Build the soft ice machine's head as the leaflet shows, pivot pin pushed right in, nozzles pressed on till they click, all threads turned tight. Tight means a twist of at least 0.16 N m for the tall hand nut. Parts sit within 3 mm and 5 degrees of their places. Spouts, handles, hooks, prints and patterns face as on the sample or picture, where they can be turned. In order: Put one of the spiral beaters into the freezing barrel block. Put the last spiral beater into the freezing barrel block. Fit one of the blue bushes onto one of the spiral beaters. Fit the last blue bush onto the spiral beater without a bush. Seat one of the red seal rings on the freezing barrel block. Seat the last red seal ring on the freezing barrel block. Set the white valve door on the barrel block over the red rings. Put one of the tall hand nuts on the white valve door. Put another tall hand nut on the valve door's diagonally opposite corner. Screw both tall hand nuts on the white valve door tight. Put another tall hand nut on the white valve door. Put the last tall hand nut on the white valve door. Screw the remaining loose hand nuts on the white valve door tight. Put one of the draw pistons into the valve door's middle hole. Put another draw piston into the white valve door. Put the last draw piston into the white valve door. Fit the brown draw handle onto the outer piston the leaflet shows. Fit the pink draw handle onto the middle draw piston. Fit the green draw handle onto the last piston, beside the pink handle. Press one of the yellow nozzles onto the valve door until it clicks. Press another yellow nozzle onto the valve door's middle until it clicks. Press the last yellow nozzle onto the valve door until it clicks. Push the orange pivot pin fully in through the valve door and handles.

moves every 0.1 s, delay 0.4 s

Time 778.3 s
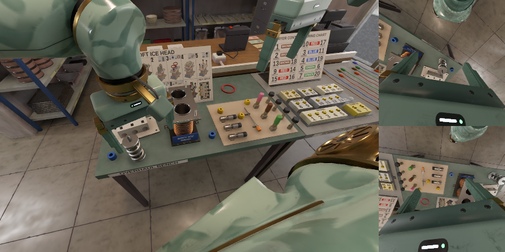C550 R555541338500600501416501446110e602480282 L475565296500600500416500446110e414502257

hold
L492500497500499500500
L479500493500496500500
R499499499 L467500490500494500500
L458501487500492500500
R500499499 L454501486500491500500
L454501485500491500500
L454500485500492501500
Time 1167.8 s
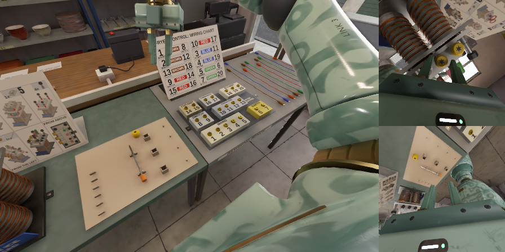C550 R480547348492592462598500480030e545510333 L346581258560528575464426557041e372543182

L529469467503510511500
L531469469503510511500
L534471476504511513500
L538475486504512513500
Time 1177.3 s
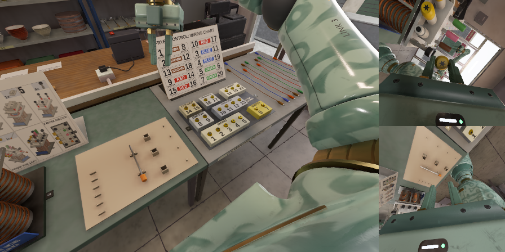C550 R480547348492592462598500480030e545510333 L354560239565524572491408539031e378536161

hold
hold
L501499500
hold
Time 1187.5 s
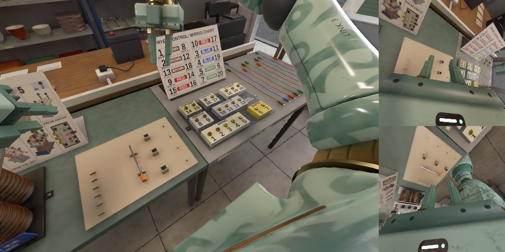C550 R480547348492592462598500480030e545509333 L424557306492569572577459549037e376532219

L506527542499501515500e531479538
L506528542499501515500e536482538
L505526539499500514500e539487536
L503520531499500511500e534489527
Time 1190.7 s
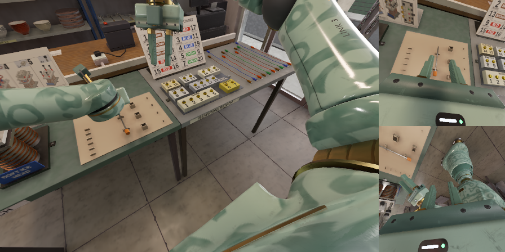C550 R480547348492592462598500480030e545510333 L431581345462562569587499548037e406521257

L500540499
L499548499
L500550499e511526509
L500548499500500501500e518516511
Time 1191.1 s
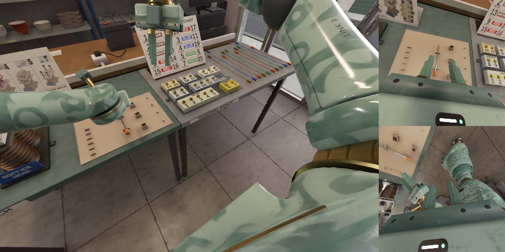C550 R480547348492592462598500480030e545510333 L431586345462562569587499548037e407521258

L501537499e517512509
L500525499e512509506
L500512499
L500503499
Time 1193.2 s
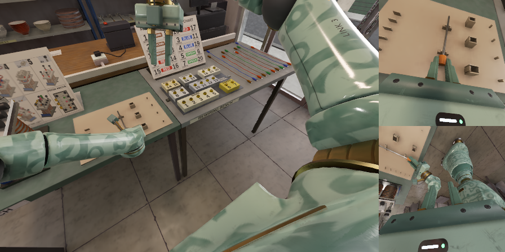C550 R480547348492592462598500480030e545510333 L431625344458563566585501553016e420543265

L495463492503500497500e483468494
L491456487505500493500e472463486
L489453485505500492500e468464480
L488452484506500492500e469466476
L489452483506500491500e470470473
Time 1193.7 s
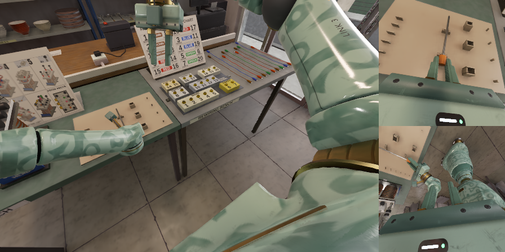C550 R480548348492592462598500480030e545510333 L431620344458562566585501553016e418539265

L489452483506500491500e471470469
L488453484506500492500
L488451484506500492500
L488453483505500491500
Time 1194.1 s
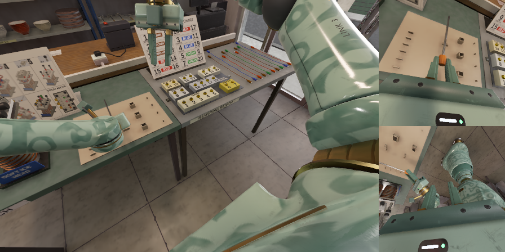C550 R480548348492592462598500480030e545510333 L425598337466561571584485553016e401520253

L487453483506500491500e479482461
L484456479506500491500e479485456
L481460475506500491500e478493452
L477469470507500491500e477502447
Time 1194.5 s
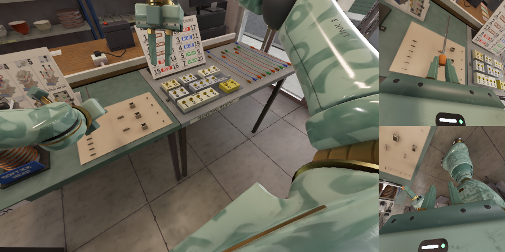C550 R480548348492592462598500480030e545510333 L420577330474559576580469551016e390510238

L473478465507500490500e477510440
L470488462506500490500e480520438
L469495461506500491500e486523437
L469498460506500492500
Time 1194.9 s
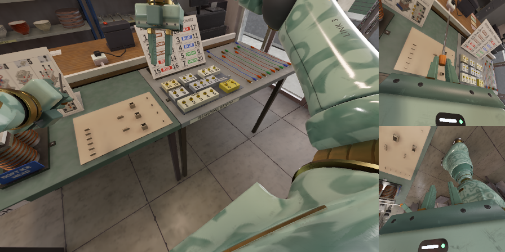C550 R480547348492592461598500480030e545510333 L414560322481556581576456548016e383506223

L469499460506500492500
L469499460505499492500
L469499460505500491500
L470500461505500491500
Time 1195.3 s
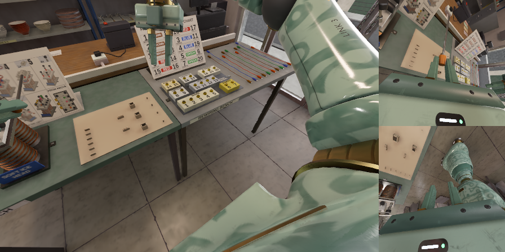C550 R480548348492592461598500480030e545510333 L400554303490549587567439542016e374516188

L470503461506500492500
L472511464506500491500
L475520468507500490500
L486532481507501490500
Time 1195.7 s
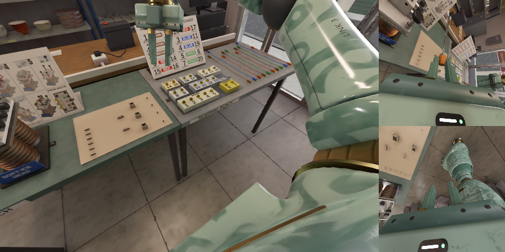C550 R480547348492592462598500480030e545510333 L386553286496542590558427537016e378531162

L495541493506501490500
L498536498505500492500
L499525499503499495500
L500513499501500498500e499504503
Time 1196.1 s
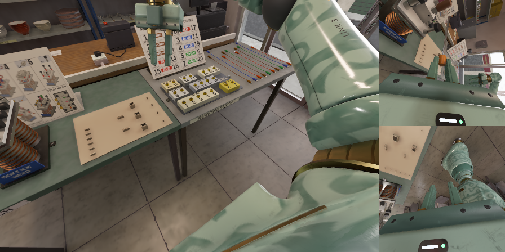C550 R480547348492592462598500480030e545510333 L376558272500535594548417530016e385541149

L501504500e499500501
Le499499501
hold
L501499499501500500500
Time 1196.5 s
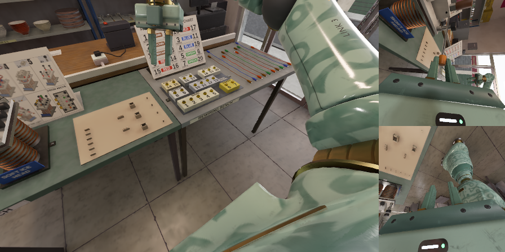C550 R480547348492592462598500480030e545510333 L374574270503527596537410524016e387545147

hold
hold
L500499500
L499499502
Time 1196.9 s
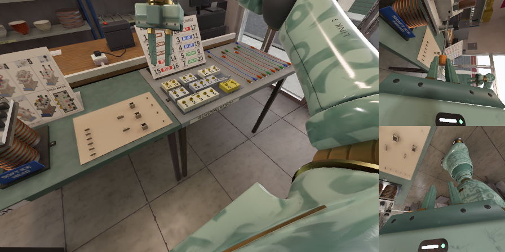C550 R480547348492592462598500480030e545509333 L374575270504527596537410524016e386545148

L498499504
L497499504499500500500
L497499504
L497499504
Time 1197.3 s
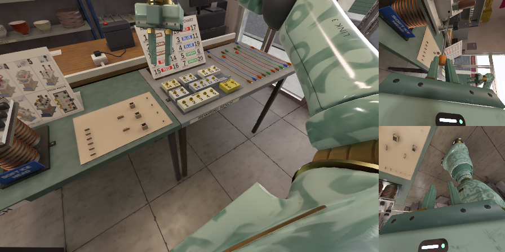C550 R480547348492592462598500480030e545509333 L374575270504527596537410523016e387545148

L497498504
L497498504
L498499504
L500499505
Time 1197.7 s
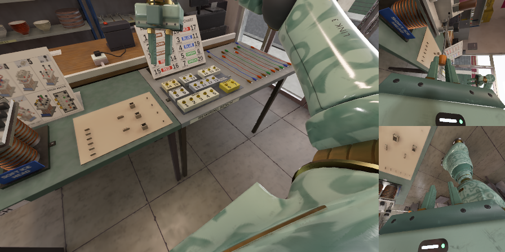C550 R480547348492592462598500480030e545509333 L372575272504528596537410524016e384543150

L501500505
L500500505
L499500505
L498499504
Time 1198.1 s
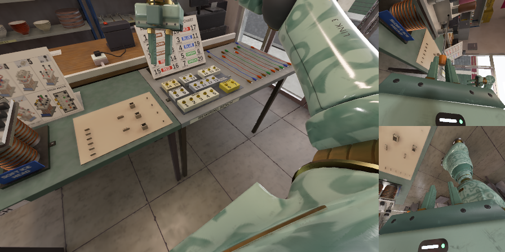C550 R480547348492592462598500480030e545509333 L371575274504528596537410524016e383542152

L497498504
L497498505
L497497505
L496497506
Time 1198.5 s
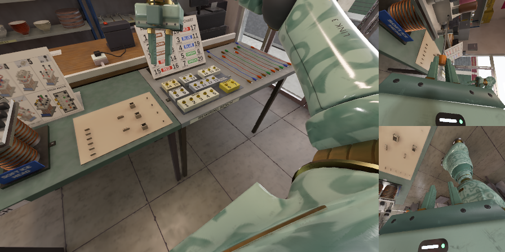C550 R480547348492592462598500480030e545509333 L371575276503528596537410525016e381538156

L496497506
hold
hold
L499497502
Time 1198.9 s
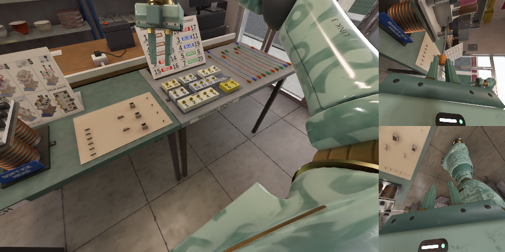C550 R480547348492592462598500480030e545510333 L369575278503529596536410526016e380536158

L497497505
L495497509
L493497512
L493496513
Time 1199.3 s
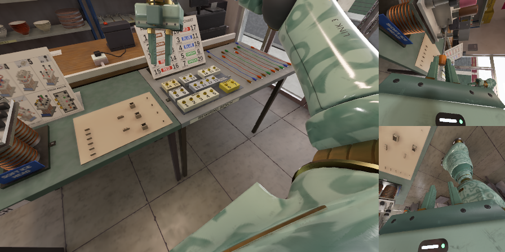C550 R480547348492592462598500480030e545509333 L369575279504529596536410526016e379535159

L493496512502501500500
L493496512
L493496513
L493496513
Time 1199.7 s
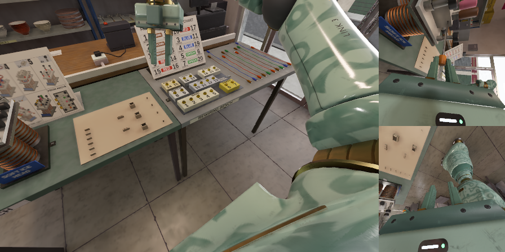C550 R480547348492592462598500480030e545510333 L367575282504529596536411526016e377534163

L494496513
L494496513
L494496513
L493496513
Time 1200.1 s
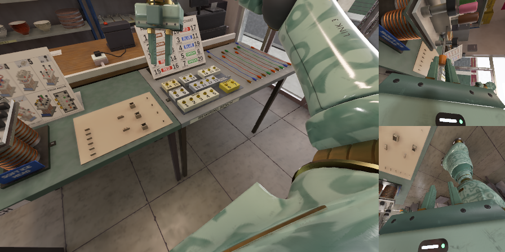C550 R480547348492592462598500480030e545509333 L363576287504529596536410525016e375533169

L493495513
L494495513
L494495513502501501500
L494496513
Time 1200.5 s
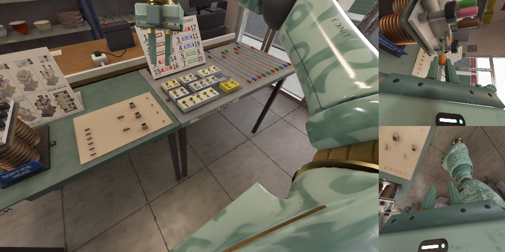C550 R480547348492592462598500480030e545509333 L360576292504529596536410526016e374532175

L494495513
L494495514
L494495514
L494495514
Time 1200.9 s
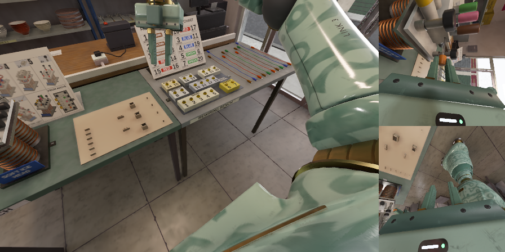C550 R480547348492592462598500480030e545509333 L358576295504529596536410526016e373531178

L494495514
L495494513502501501500
L496494511
L497494509
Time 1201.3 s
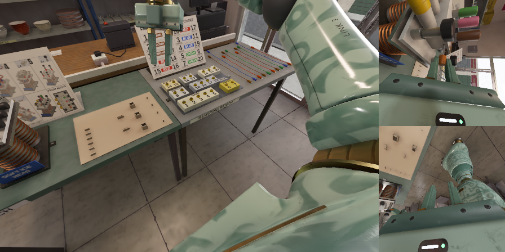C550 R480547348492592462598500480030e545509333 L355576300504529596536410526016e372531184

hold
hold
hold
L500494505
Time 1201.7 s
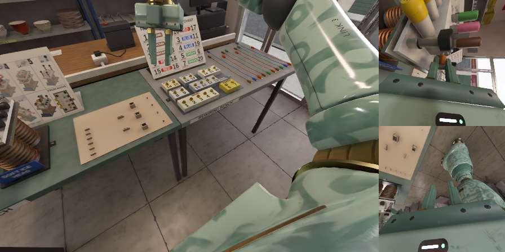C550 R480547348492592462598500480030e545509333 L352576304505529596537410525016e372531189

L499494507
L499494508e500499507
L498494508e500499508
L498494508e500499508
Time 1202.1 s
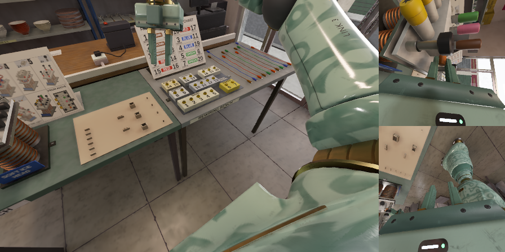C550 R480547348492592462598500480030e545509333 L352576305505529596537411525016e372531189

L498494508
L497494510
L496494512503500501500
L500500501500500500500
